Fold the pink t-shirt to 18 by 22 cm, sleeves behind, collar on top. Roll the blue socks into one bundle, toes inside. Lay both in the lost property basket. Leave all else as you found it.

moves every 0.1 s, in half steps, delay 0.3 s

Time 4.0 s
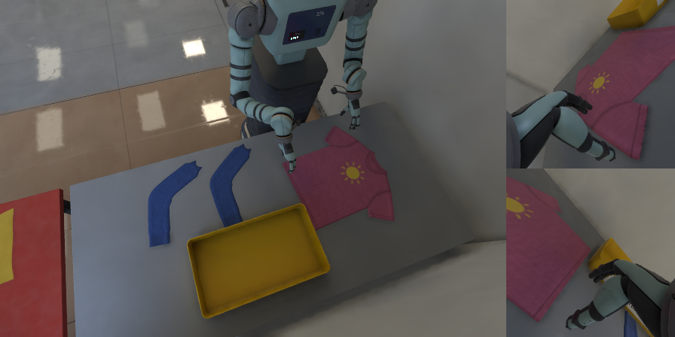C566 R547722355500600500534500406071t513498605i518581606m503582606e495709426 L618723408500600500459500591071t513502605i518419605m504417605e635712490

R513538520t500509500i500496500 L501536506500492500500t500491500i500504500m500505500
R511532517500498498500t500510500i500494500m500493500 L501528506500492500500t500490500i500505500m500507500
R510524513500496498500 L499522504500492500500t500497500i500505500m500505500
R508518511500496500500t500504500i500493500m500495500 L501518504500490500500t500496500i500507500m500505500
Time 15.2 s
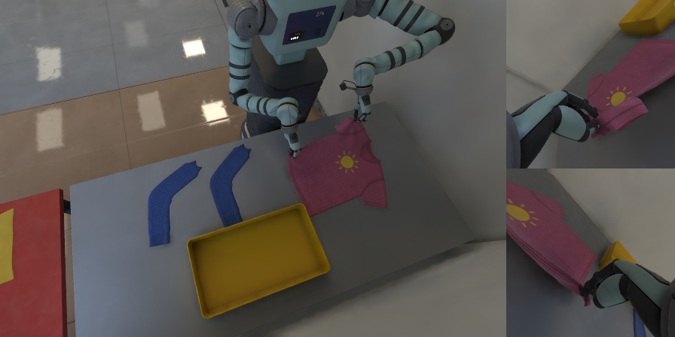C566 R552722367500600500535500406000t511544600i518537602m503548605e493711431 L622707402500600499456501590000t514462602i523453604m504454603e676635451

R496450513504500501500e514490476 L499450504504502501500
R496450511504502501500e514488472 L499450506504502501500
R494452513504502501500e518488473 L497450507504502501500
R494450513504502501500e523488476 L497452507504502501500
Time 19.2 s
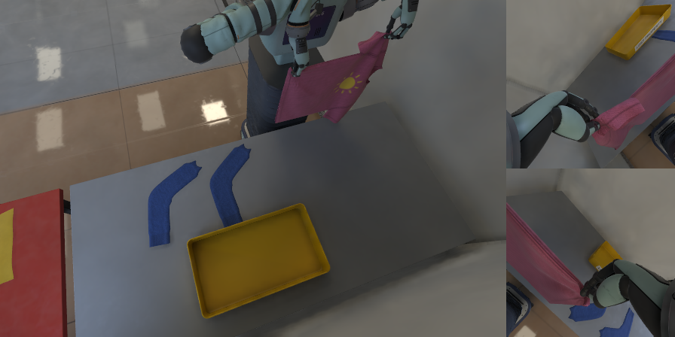C566 R541641401491596526530528409000t511545600i518537602m503548605e469612390 L615625426491596526469473591000t514462602i523453604m504454603e672589480

hold
hold
hold
hold
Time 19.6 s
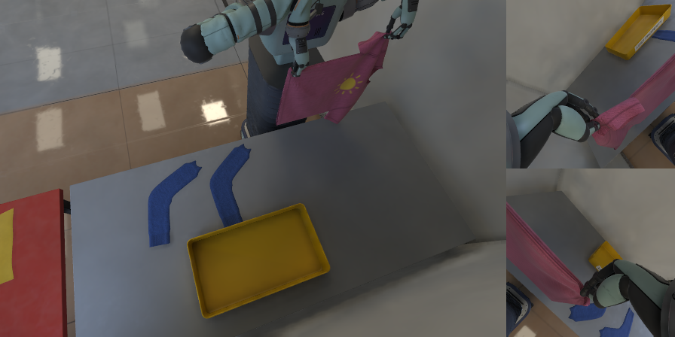C566 R541641401491596526530528409000t511545600i518537602m503548605e469612390 L615625426491596526469473591000t514462602i523453604m504454603e672589480

hold
hold
hold
R497496517502500500500 L494496525502502502500
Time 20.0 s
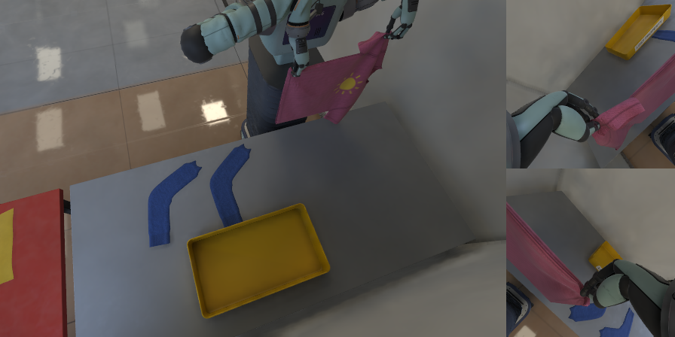C566 R541641401491596526530528409000t511545600i518537602m503548605e469612390 L615625426491596526469473591000t514462602i523453604m504454603e672589480

R494496529506500501500 L487498549506502501500
R495496531507500503500e497480509 L486498555506500501500
R496496525507500503500e499480508 L489496548507500503500e498492525
R499496518506500501500 L491496536507500503500e494488527
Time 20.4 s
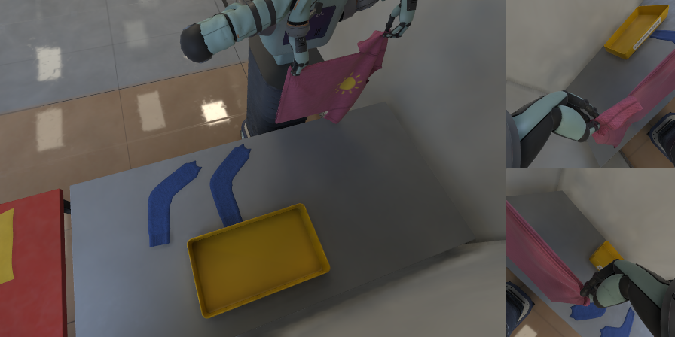C566 R541641403491596527530529409000t511545600i518537602m503548605e469611390 L614625429491596527470471591000t514462602i523453604m504454603e672589481

R500496512506500501500 L492498528509500503500e490482528
R499498508507500503500 L495498517508500501500e481474531
R499498504507500503500 L497496509506500501500e477470536
R500502500 L500500502502500502500e487484522
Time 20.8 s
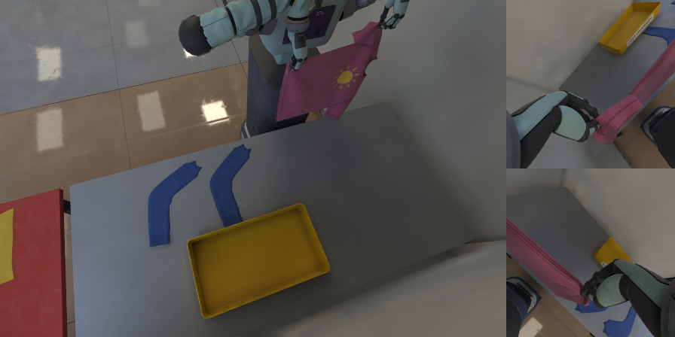C566 R540641408490594532529534411000t511545600i518537602m503548605e469608392 L612625439489594532471466590000t514462602i523453604m504454603e672587487

R501504496500500498500 L501504494496500501500e500498500
R504510489498500498500 L505512483496500499500e508508485
R505516483 L510516474495500497500e507510479
R507522477498500500500 L511520468496500499500
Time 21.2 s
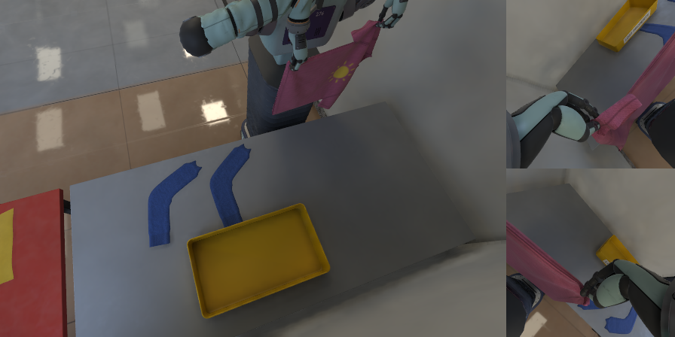C566 R540642408489593535529537412000t511545600i518537602m503548605e469609391 L612626439488593534471464589000t514462602i523453604m504454603e668583493

R506522475496500499500 L511522466496500499500
R506522475 L511522466494500499500
R507522477498500498500 L509520468494500499500
R509520476496500499500 L510520470494500499500
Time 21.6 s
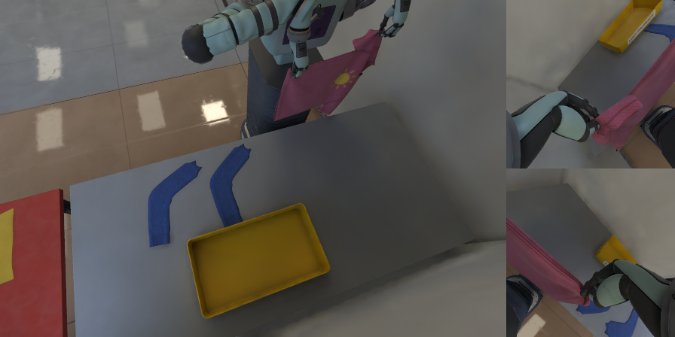C566 R542647403489594533529535411000t511545600i518537602m503548605e470613389 L615631432490594532470467589000t514462602i523453604m504454603e669585488

R509518476494500499500 L510520470
R509518476493500497500 L512518470495500497500
R508520474493500497500 L511518468493500497500
R508520472494500499500 L509518468494500499500
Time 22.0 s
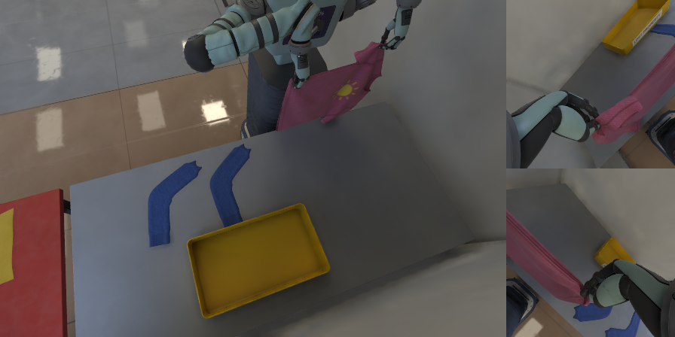C566 R544651398489594532530533410000t511545600i518537602m503548605e470617388 L617635425490595528470470591000t514462602i523453604m504454603e670586485

R508520472494500499500e509536491 L509520468496500499500
R508522472493500497500 L511520468496500499500
R510522472493500497500 L511522468494500499500
R510522472493500497500 L509524468494500499500
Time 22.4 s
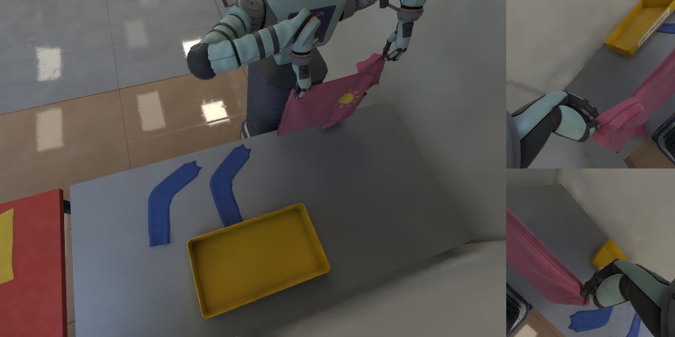C566 R546656391490596528530529409000t511545600i518537602m503548605e471623386 L619640418492596525470473591000t514462602i523453604m504454603e671588480

R508524474493500497500 L510524470493500497500
R508526474493500497500 L510524470491500497500
R510528472492500499500 L510526470492500499500
R510528472492500499500 L510528470494500499500
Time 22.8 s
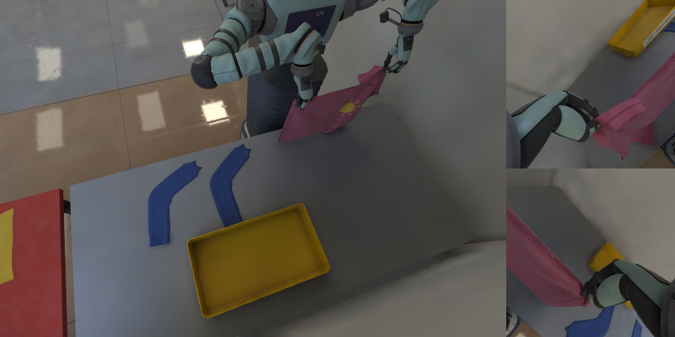C566 R548663384493597523531524408000t511545600i518537602m503548605e472633384 L622647409493597522469477592000t514462602i523453604m504454603e671590474

R510528472493500497500e508548499 L512528470493500497500
R510530472493500497500e506552499 L512528470493500497500
R508530470491500497500e510548502 L510530470494500499500
R510530470491500497500 L510530470494500499500
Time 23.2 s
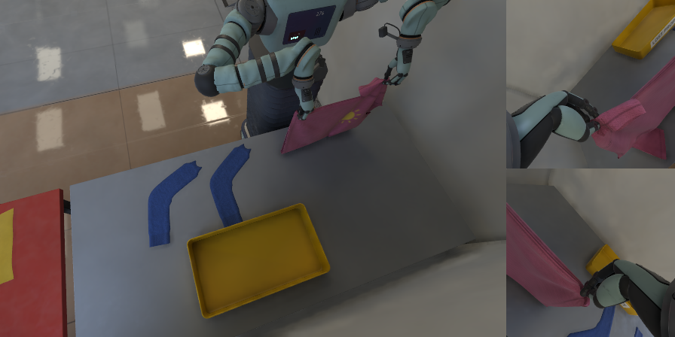C566 R551669377494598518531519407000t511545600i518537602m503548605e474641384 L625653402494598517469482593000t514462602i523453604m504454603e672594469

R510530472493500497500 L510530470493500497500
R510532472493500497500 L510532470493500497500
R510532470491500497500 L509532468492500499500
R509532468491500497500 L511532468492500499500
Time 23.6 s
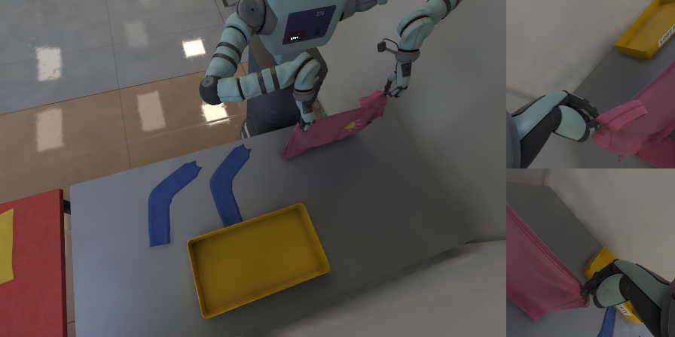C566 R553676370495599514531515406000t511545600i518537602m503548605e475649384 L627660395496599514469486594000t514462602i523453604m504454603e672596465

R509532468491500497500 L511532468491500497500
R512534470491500497500 L509534468493500497500
R510532470493500497500e514542510 L510532470493500497500
R505518483496500499500 L505518483
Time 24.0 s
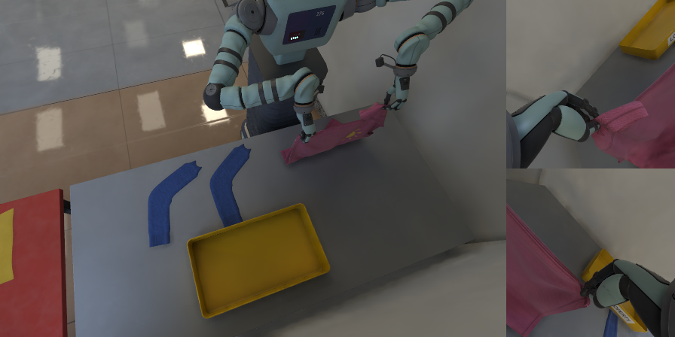C566 R555685362497600508531508405000t511545600i518537602m503548605e477660386 L630669386497600508469492595000t514462602i523453604m504454603e672602459

hold
L499496504498500500500
R499496504
hold
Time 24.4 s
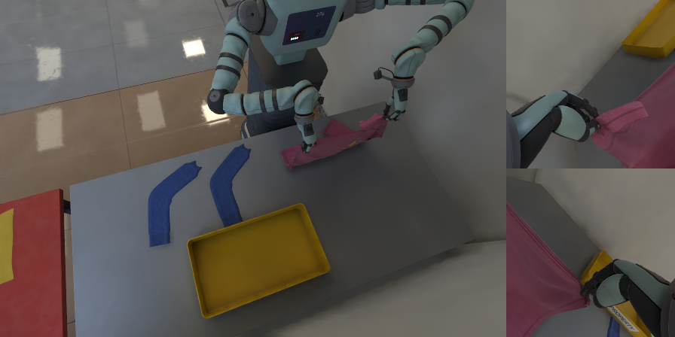C566 R557690357498600505532505405000t511545600i518537602m503548605e479665387 L631674381499600505469494595000t514462602i523453604m504454603e672605456

hold
hold
hold
hold
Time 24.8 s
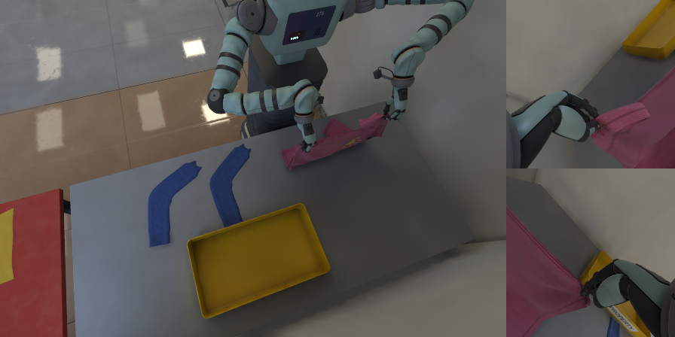C566 R557689358498600505531505405000t511545600i518537602m503548605e479665387 L631673382498600505469495595000t514462602i523453604m504454603e672605456

hold
hold
hold
hold
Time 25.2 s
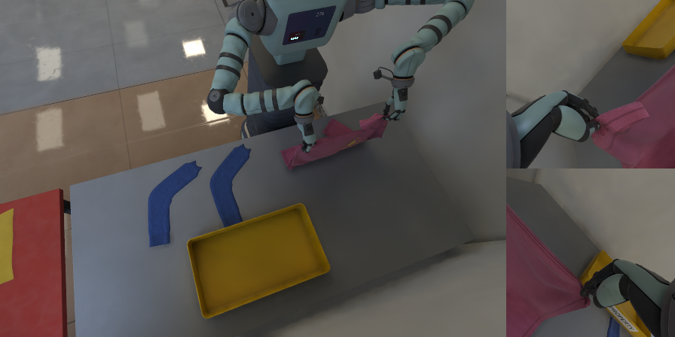C566 R557690357498600505531505405000t511545600i518537602m503548605e479665387 L631674382498600505469495595000t514462602i523453604m504454603e672605456

hold
hold
hold
hold
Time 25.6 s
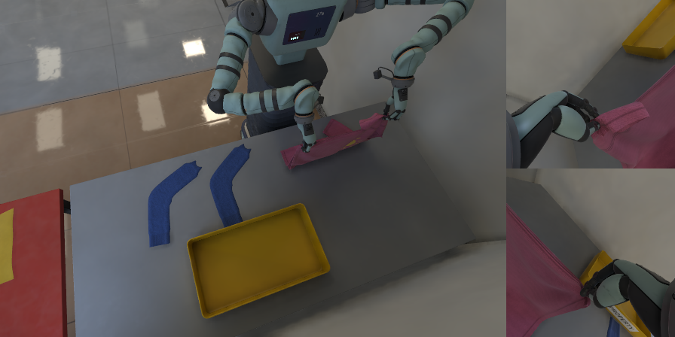C566 R557689357498600505531505405000t511545600i518537602m503548605e479665387 L631674382498600505469495595000t514462602i523453604m504454603e672605456

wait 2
R504514487498500498500 L504514487498500498500e496508486
R510530470494500499500 L510530472494500499500e494520477
R511536464494500499500 L511536466494500499500e496528474
R511536466493500497500 L511536466493500497500e496530474
R511536468491500497500 L511536466491500497500e494528475
R512536470491500497500 L511534468491500497500
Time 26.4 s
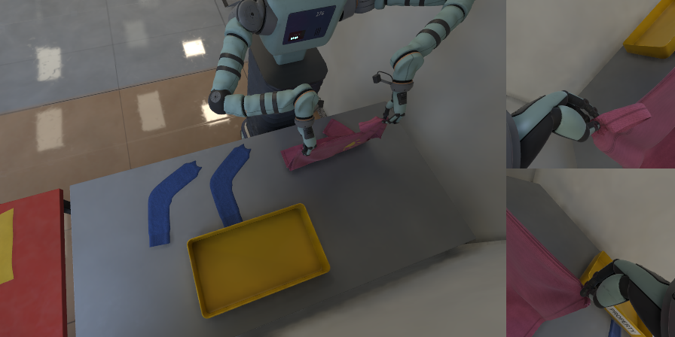C566 R558694353499600502532503405000t511545600i518537602m503548605e481669389 L632678378499600503468497595000t514462602i523453604m504454603e671609452

R509534468491500497500t505517490 L510532470491500497500
R509532468493500497500 L510532470491500497500
R509532468493500497500 L511532468492500499500
R512532470491500497500 L511532468494500499500
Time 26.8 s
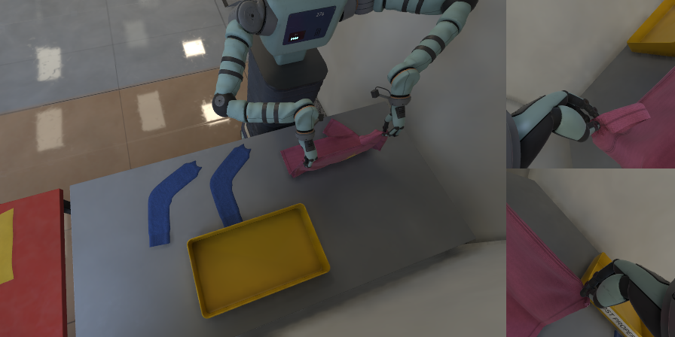C566 R561703345500600497532497405000t511545600i518536602m503548605e483674390 L635687369501600498468503595000t514462602i523453604m504454603e670615447

R512532470491500497500 L510532470493500497500
R510530470493500497500m501488494 L510530470491500497500
R508530472493500497500 L510530470491500497500
R508530472491500497500 L510530472491500497500
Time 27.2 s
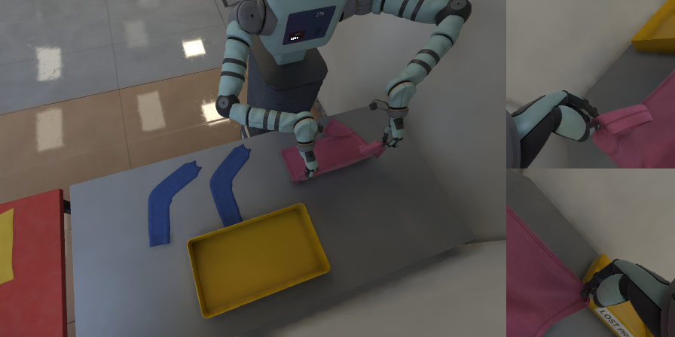C566 R563709338502600493532493405000t511546600i517535601m503548605e486676391 L637694363502600494468507595000t514462602i523453604m504454603e669620444

R510528472491500497500 L508530472491500497500
R510528470493500497500 L508528472493500497500
R510528470493500497500 L510528472493500497500
R510528472491500497500 L510530472492502499500
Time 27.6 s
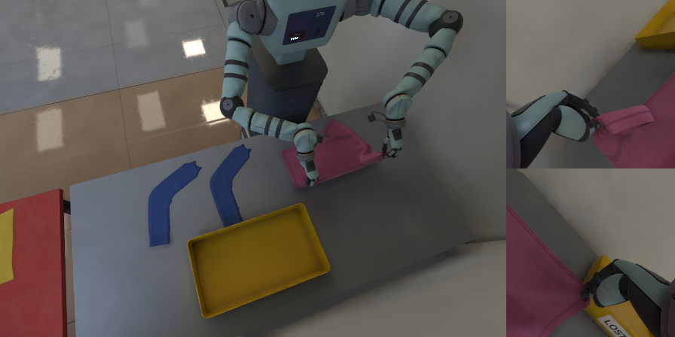C566 R566717331504599488532488406000t511546600i517535601m503548605e489678391 L640701356504599488469513594000t514462602i523453604m504454603e667627440

R508528474491502497500 L510528472492500499500
R509524476493500497500 L508524474493500497500
R504512485 L504514487
R499502496
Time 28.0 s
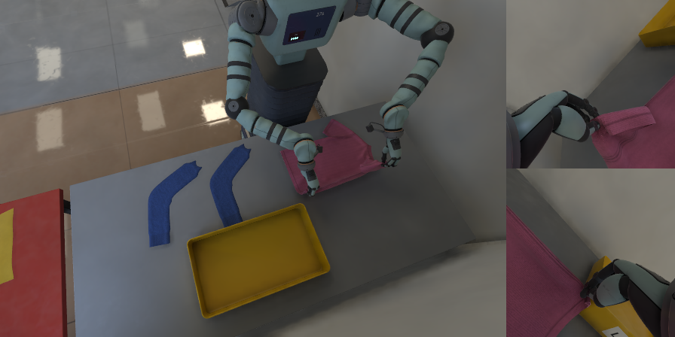C566 R568725323506598482531482407000t511546599i517535601m504548606e495680392 L642709348505598483469518593000t514462602i523453604m504454604e664637436

L498496502498500500500
hold
hold
hold
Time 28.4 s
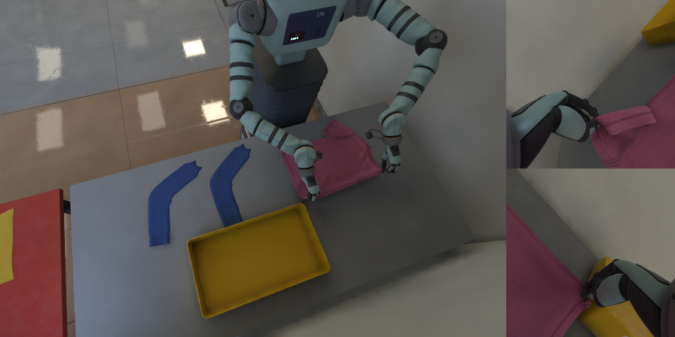C566 R569728320507598481531480407000t511546599i517535601m504548606e497680392 L643712345507598481469520593000t514462602i523453604m504454604e663639435

R500496502
hold
hold
hold
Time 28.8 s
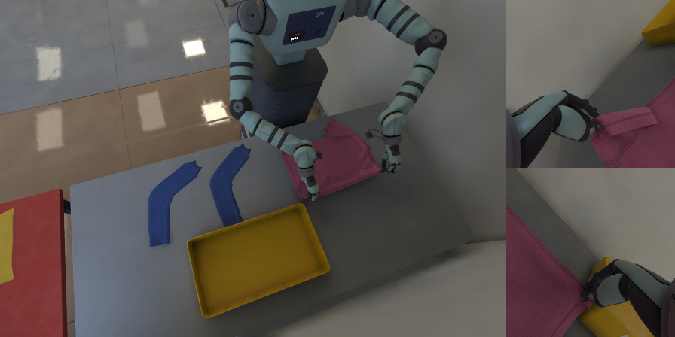C566 R569728320507598481531479407000t511546599i517535601m504548606e497680392 L643712345506598480469521593000t514462602i523453604m504454604e663639435

hold
R497500509498500500500 L494500515e503496504
R496502513 L490504528498500498500e510498511
R494504515498500498500 L491506534e512508510
R492504515 L491508534498500500500e512512510
R495504517498500498500 L489510532498500500500e510510511
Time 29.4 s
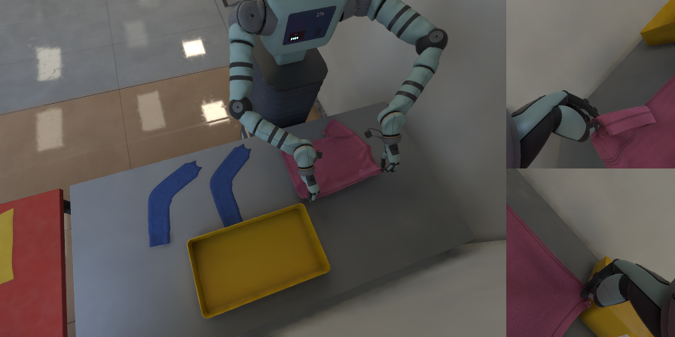C566 R569729321507598480531479407000t511546599i517535601m504548606e496681392 L642713347507598480470522593000t514462602i523453604m504454604e664639436

R494506515 L491512532498500498500e510510511
R494506515498500500500 L491512532498500498500
R495506517 L491514532498500500500
R495506517496500499500 L491516532498500500500
